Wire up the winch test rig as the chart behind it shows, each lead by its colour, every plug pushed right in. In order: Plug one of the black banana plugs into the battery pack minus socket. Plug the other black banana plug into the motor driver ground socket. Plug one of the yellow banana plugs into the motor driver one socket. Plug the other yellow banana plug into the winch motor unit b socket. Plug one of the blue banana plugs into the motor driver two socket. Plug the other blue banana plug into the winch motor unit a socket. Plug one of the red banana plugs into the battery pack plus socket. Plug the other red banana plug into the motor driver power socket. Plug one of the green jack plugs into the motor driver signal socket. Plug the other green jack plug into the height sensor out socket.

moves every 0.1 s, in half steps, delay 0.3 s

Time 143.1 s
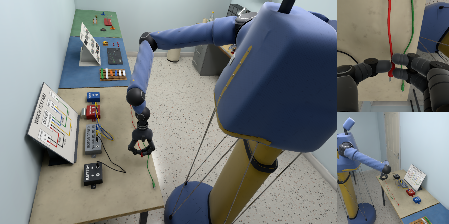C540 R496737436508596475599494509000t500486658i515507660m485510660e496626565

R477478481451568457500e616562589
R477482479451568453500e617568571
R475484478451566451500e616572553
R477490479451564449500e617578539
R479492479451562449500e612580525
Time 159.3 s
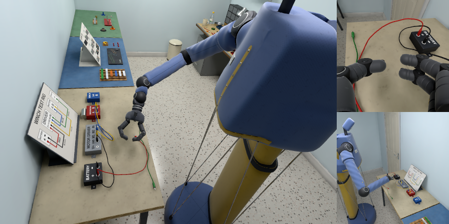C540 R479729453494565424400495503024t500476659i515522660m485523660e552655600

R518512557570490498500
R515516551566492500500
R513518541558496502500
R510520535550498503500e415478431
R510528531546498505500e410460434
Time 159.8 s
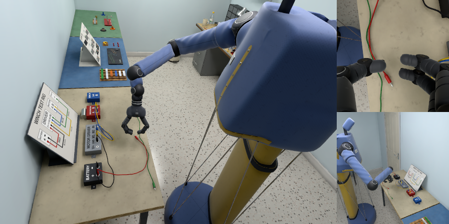C540 R484733470503595469400500492024t500476659i515522660m485523660e528643592

R510552531538498506500e414446441
R508570528530500504500e425444451
R505566520e450458465
R500546506e471474480
R502524502502500500500e488488493
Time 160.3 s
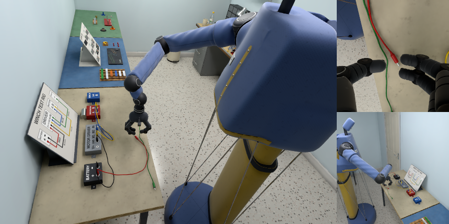C540 R486745480499600504400500491024t500476659i515522660m485523660e508633578

R502506498
hold
hold
hold
R502496496500494500500
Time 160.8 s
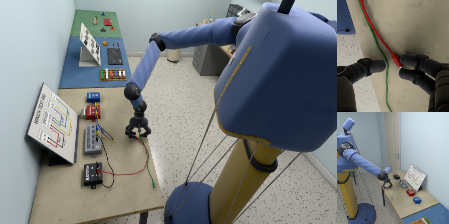C540 R486752481499600507400500491024t500476659i515522660m485523660e504630575

R501496492500468500500e478464493
R501494488500440500500e467450488
R497492486500422502500e475458492
R501496488500422500500e490478501
R501496492500448500500e496488500
hold
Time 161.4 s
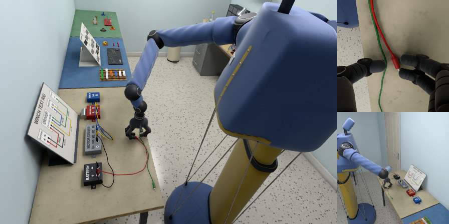C540 R486751479497600506407500462024t500476659i515522660m485523660e499623572

hold
hold
R502500498500500500500t500502500i500499500m500499500
R502502498t500505498i500497499m500497499
R502504500t500502499i500499499m500499499
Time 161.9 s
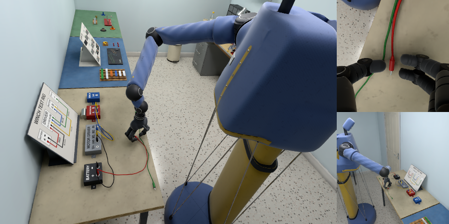C540 R486751478495600505423500436024t500476659i515522660m485523660e498621572

R502506500t500504498i500497498m500496498
R502508498t500506497i500495498m500494498
R502510498t500507497i500494498
R502510498t500498502i500501502m500501502
R502508498t500495503
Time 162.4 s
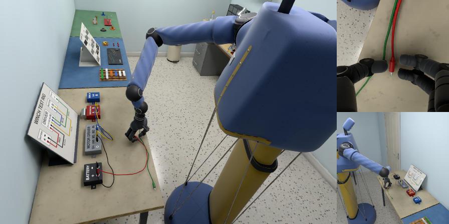C540 R486753478496600505423500436014t500482656i515519658m485518658e498622572

R502508498t500495503
R502508500
R502508500
R502496498t500498501
Rt500498502
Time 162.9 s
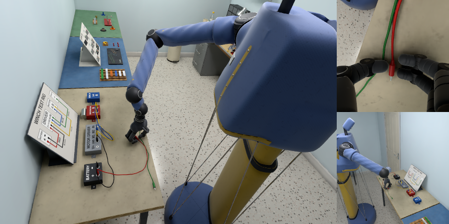C540 R486756478496600505423500436016t500480657i515519660m485519660e499624571

Rt500498502
hold
hold
hold
R502500500t500504501i500495500m500495500
Rt500505500
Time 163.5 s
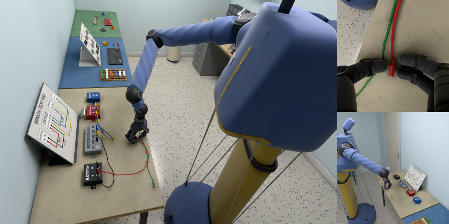C540 R486755478496600505423500436018t500479658i515520660m485519660e499624571

R500500500i500495500m500495500
R500502498500500500500t500498500i500495500m500495500
R500502498i500495500m500495500
Ri500495500m500495500
R502502498i500495500m500495500
Ri500495500m500499500
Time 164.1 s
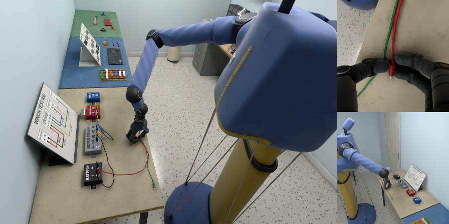C540 R486756478496600505423500436007t500482657i515512660m485512660e499624572

Ri500495500
R504504500i500495500
Rt500503500i500498498m500496498
hold
Ri500498498
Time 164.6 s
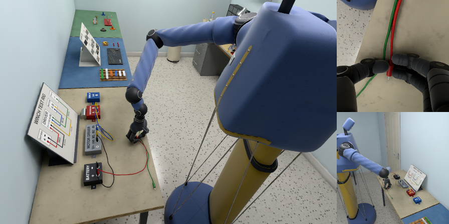C540 R486756478496600505423500436004t500481657i515506660m485509660e499624571

Rt500503500
hold
R502496498
R502494498
R502488498
R502478500t500504499i500497499m500495498
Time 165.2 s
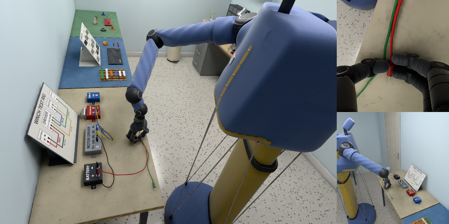C540 R486756478496600505423500436003t500482657i515507660m485509660e499624571

R502468498
R502466498t500505498i500496499m500495498
R502472496t500506497i500495498m500494497
R502484498
Rt500507496i500495497m500493496
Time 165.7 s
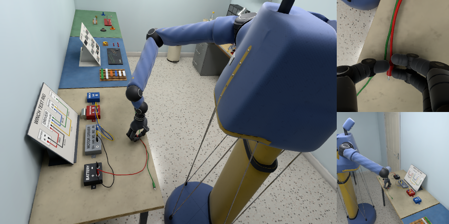C540 R486751478496600505423500436002t500482659i515506660m485508660e499621573

hold
Rt500508496i500494497m500492496
R502492498t500509496
R502470498498500500500i500494496
R500450498492504499500t500510495i500493496m500491495e504464530
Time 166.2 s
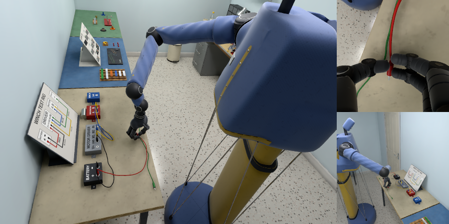C540 R486749478496600505423500436002t500482659i515505660m485508661e498621573

R496444498476510496500e531454572
R492446497460514495500t500511494i500492496m500489495e569468610
R488452497449518493500i500491495m500489494e602492630
R484458493441522494500t500512493e620508627
R477466487438526496500t500513492i500491494m500488493e625518612
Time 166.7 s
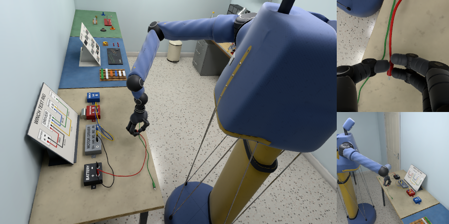C540 R485738478498599490419492441001t500483659i515505660m485508661e504613586

R471468484438528498500i500490494
R469474480436532498500t500514492
R468480476436534498500
R468484476438538502500t500515491i500489493m500487492
R466488474440542504500e596564528
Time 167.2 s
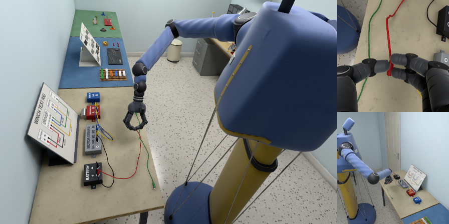C540 R479729473494582443408473471000t500483659i515505660m485507661e532618610

R468492474442544504500e587570514
R470494474446546505500t500516490i500488492m500486491e578580499
R470496472452548507500
R472500470456550507500
R472500470458554507500t500518489i500487492m500484491
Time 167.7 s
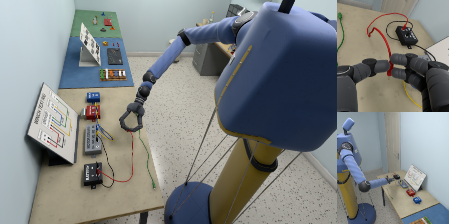C540 R469726465467546418407469520000t500483659i515505660m485507661e553634615

R470502470460558507500
R470502468464562506500e557626418
R468504468470564506500
R468506470476564506500
R470508472482562503500
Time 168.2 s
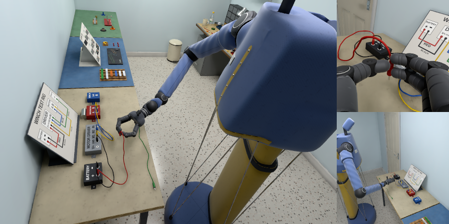C540 R460725458430517431429481568000t500483660i515504661m485507662e568661602

R470506474486560503500e537616355
R468508476492558503500e526604348
R466512474494556500500e514590341
R456518475496546498500
R436528476498530498500
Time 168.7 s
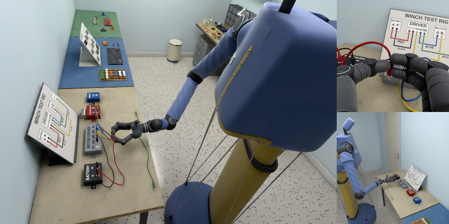C540 R450726452404507472472492596000t500483660i515504661m485508662e577690570

R429534480
R441530488500506500500
R466520494
R488508497
hold
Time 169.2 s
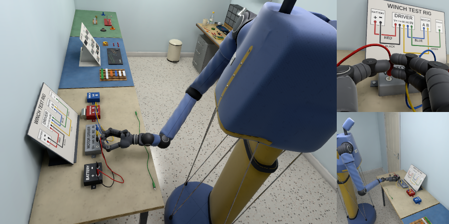C540 R435733448400507494493494600000t500483660i515504661m485508662e572701544

R502498498t500514492i500489494m500487493
hold
R500500498502500498500
R498502500502500496500m500487492
R498502500500502496500
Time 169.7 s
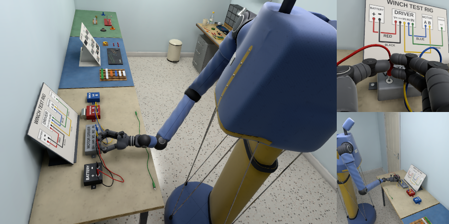C540 R433734447400507494494494600000t500483660i515504661m485507662e572701543

R498502500500502496500
R498502498500500496500
R498502498
R498502498e490498503
R498502498
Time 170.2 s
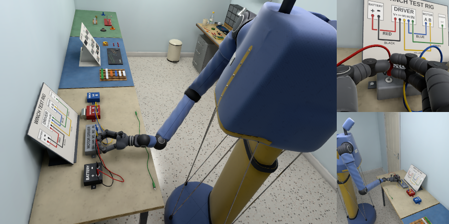C540 R432736448401511495494494600000t500483660i515504661m485507662e571701543

R498502498
R502502498
R502502498
R502504498t500516491i500489493m500486492
R502504498t500517490i500488492m500485491
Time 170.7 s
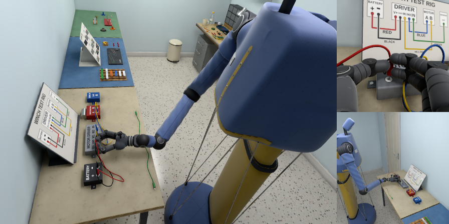C540 R431737448401511495494494600000t500483660i515504661m485507662e570701543

Rt500519488i500486491m500484490
Ri500486490m500483489
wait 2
R502504498
R502508498
R502510498
R502510498
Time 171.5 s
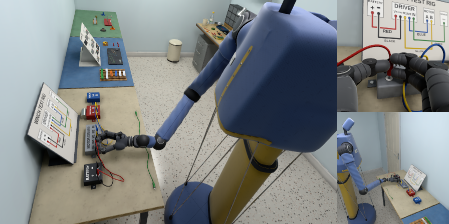C540 R431737448401511495494494600000t500483660i515504661m485507662e570701542

R504512500
R504514500
R504518498
R504520498
R504518498
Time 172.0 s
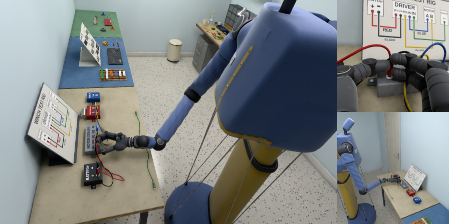C540 R431739448401511495494494600000t500483660i515504661m485507662e571701542

hold
hold
R504508498t500518488i500487491m500485490
R504502498t500511493i500497495m500494494
R504500498t500502497i500508498m500505497
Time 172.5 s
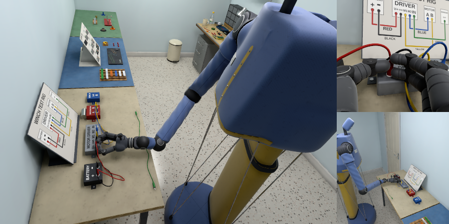C540 R431740448401511495494494600000t500483660i515504661m485507662e571701541

Rt500497499i500511499m500510498
R504500500i500512500m500510499
Rt500496500i500508501m500509500
Rt500499500i500503501m500506501
Rm500504501
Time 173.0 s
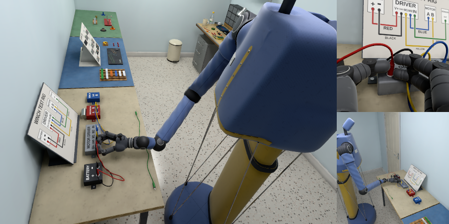C540 R432740448401511495494494600010t500482659i515514659m485515659e571702541

hold
hold
R522484499t500496500i500505500m500505500
R544468499t500495500m500505500e520496525
R570456498506494502500t500496500m500502500e527490548
R582450493514484501500m500499500e534484568
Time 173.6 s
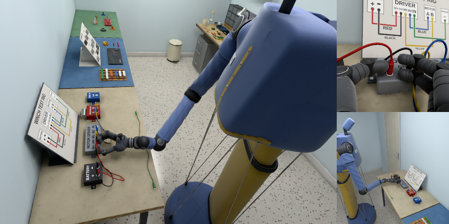C540 R432740448401511495494494600016t500481659i515518660m485521660e572702542

R581458487528466502500e556478593
R571468483542448505500e548460619
R561478482551438513500e505434638
R555484480553434517500e461412641
R553488477553434519500e438402628
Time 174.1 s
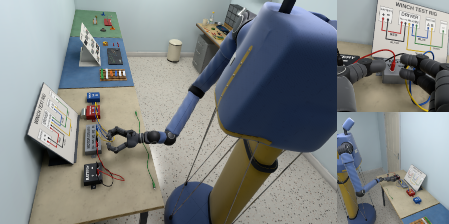C540 R450730446403513480478480595024t500476659i515523660m485523660e583697561

R552490475554434523500e429400611
R552492471554432527500e424400593
R550494469554430531500e419402575
R548496469552430535500e413406558
R548498469552430537500e408410542
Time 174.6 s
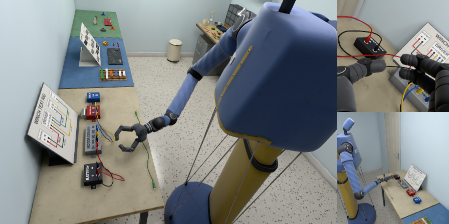C540 R465727439424519438443436551024t500476659i515523660m485523660e570675589

R548498467551430539500e403416524
R546498463549430541500e396420509
R544500463549430545500e391422493
R546500461547428545500e386424479
R545500459547428545500e382424465
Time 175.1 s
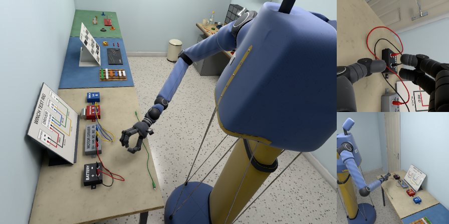C540 R479727431459535416460410482024t500476659i515523660m485523660e548655598

R546500461545426545500e377424450
R547498459545426547500e372422434
R547500459543426545500
R547502459543424545500
R545504459543422543500
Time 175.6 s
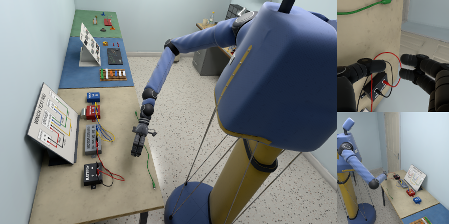C540 R491728421492559419523422441024t500476659i515523660m485523660e519638588

R545506459543424541500e391446365
R544508461541426539500e425492362
R546514461540424538500e453536357
R546518461542424535500e466556342
R540520461540430532500e461528330
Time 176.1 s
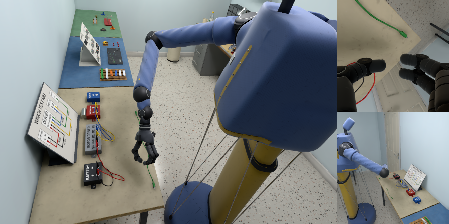C540 R503731412509584446583464458024t500476659i515523660m485523660e493626559

R536524464538438528500e453490327
R532534468534446524500e453464329
R532556472527458518500e462458346
R525568478519472511500e485482383
R513562489510486505500
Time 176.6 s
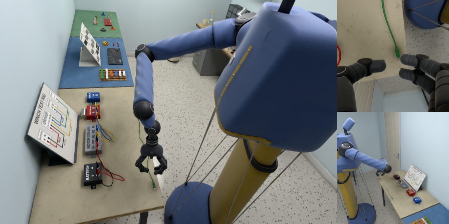C540 R514737404506598481599496511024t500476659i515523660m485523660e483631519

R506544498
R502520500
hold
hold
hold
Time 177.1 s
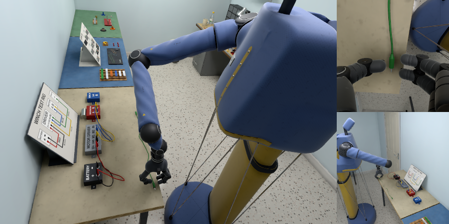C540 R518751401502600493596500528024t500476659i515523660m485523660e482631504

R500500498t500501500i500499500
R498502500502498500500t500504498i500497498m500497499
R496506502502496500500t500501500i500499500m500499500
R498508500t500504499i500497499m500497499
R500508500t500507497i500494498m500495498
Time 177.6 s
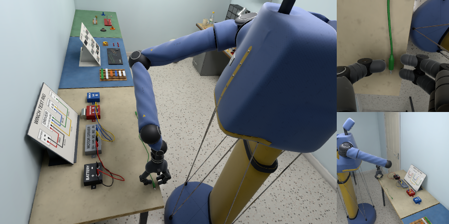C540 R517752401502600493596500528024t500476659i515522660m485523660e482631503

R502508498t500499501i500500501m500500501
R502508498t500499500i500499500m500500501
R502508498t500497502i500502501
R500508498
R500508498
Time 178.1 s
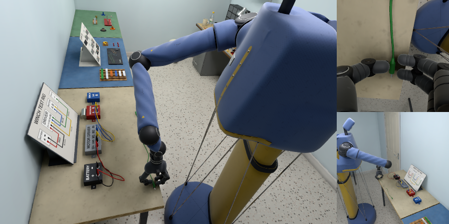C540 R517754402502600494596500529016t500481657i515518659m485519659e483632503

R502508498
R502498498
hold
hold
hold
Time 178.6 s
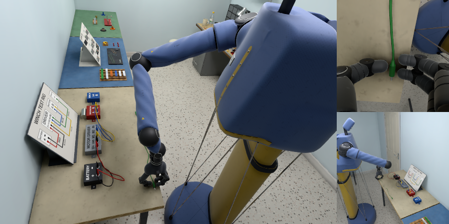C540 R517756402502600494596500529018t500479658i515519659m485520660e483633503

Ri500500501
hold
Rt500501500
Rt500505500i500495500m500495500
R502500498500498498500
Rt500504500i500495500m500495500
R502500500t500503500i500495500m500495500
Rt500503500m500495500
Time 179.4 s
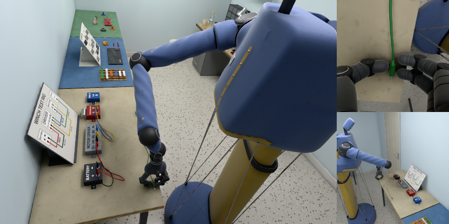C540 R517756402502600494595500530011t500483658i515516660m485516660e483633503

Rt500501500i500496500m500495500
R502502498t500498500i500496501m500501500
Ri500495501
R502504498t500501500i500500501m500499500
Rt500504498i500499499m500496499
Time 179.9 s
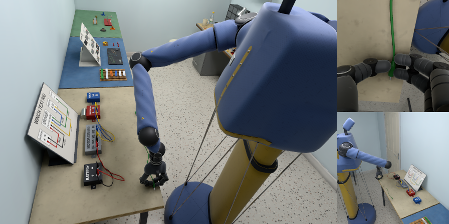C540 R517756402503600494595499530004t500484659i515511660m485512660e483633504

Rt500505498
R502502498t500505498m500496498
Rt500503499m500497499
hold
R502498498
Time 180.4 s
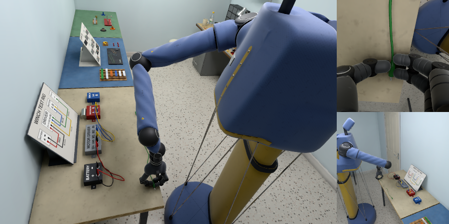C540 R517756402503600494595499530003t500485658i515509659m485512660e483633504

R502496498
R502490498
R502482498
R502472498
R502468498
